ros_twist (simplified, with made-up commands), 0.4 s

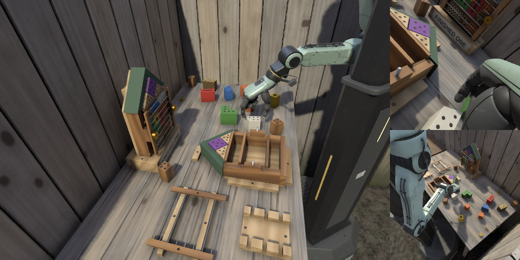R 159 293 91, 0 0 -100, 42 91 0, 46, tips 20 11 149, 19 101 150, 8 52 89, -14 48 79. Base. Camera -517 806 637, 76 -26 -59, -39 -92 -10

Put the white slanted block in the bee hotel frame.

twist: {linear: {x: 0.000, y: 0.000, z: 0.000}, angular: {x: 0.00, y: 0.00, z: 0.00}}
gripper: {position: 0.046}
thumb: {thumb_x: 0.000, thumb_y: -0.019, thumb_z: 0.000}
index: {index_x: 0.000, index_y: 0.021, index_z: 0.000}
middle: {middle_x: 0.000, middle_y: 0.001, middle_z: 0.003}
ring: {ring_x: 0.001, ring_y: 0.000, ring_z: 0.003}
cmd_vel: {linear: {x: 0.000, y: 0.000}, angular: {z: 0.000}}
